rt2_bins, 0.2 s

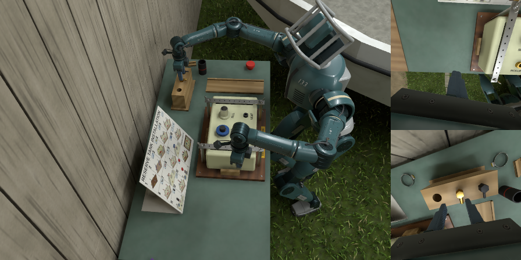R 592 -379 176, 0 0 -100, -41 -91 0, 44. L 491 331 291, 0 0 -100, -51 -86 0, 0. Base. Camera 761 1151 1593, -8 -62 -78, -97 22 -8

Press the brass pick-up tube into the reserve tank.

0 131 118 126 127 127 132 153 128 128 128 128 128 128 255 128 128 128
